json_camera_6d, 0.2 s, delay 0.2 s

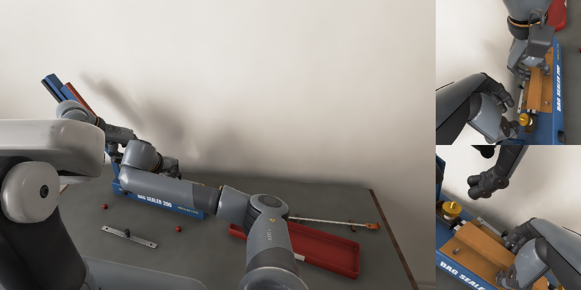R -173 125 891, 3 82 57, 37 -54 75, 42, tips 17 17 123, 26 76 124, 6 76 124, -13 40 66. L -293 42 885, -1 71 70, -94 24 -26, 24, tips 17 -27 123, 25 -68 124, 6 -67 124, -13 -40 66. Camera 673, -2 -84 -55
{"right": {"position": [-0.173, 0.125, 0.891], "rotation": [-0.929, -0.186, 0.321, 0.369, -0.542, 0.755], "gripper": 0.042, "thumb": [0.017, 0.017, 0.123], "index": [0.026, 0.076, 0.124], "middle": [0.006, 0.076, 0.124], "ring": [-0.013, 0.040, 0.066]}, "left": {"position": [-0.293, 0.042, 0.885], "rotation": [0.354, 0.661, -0.661, -0.935, 0.244, -0.257], "gripper": 0.024, "thumb": [0.017, -0.027, 0.123], "index": [0.025, -0.068, 0.124], "middle": [0.006, -0.067, 0.124], "ring": [-0.013, -0.040, 0.066]}}

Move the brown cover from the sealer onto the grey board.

{"right": {"position": [-0.173, 0.125, 0.891], "rotation": [-0.929, -0.186, 0.321, 0.370, -0.542, 0.755], "gripper": 0.021, "thumb": [0.016, 0.030, 0.123], "index": [0.025, 0.065, 0.124], "middle": [0.006, 0.064, 0.124], "ring": [-0.013, 0.041, 0.066]}, "left": {"position": [-0.293, 0.043, 0.885], "rotation": [0.354, 0.661, -0.661, -0.935, 0.244, -0.257], "gripper": 0.025, "thumb": [0.017, -0.026, 0.123], "index": [0.025, -0.068, 0.125], "middle": [0.006, -0.068, 0.124], "ring": [-0.013, -0.040, 0.067]}}
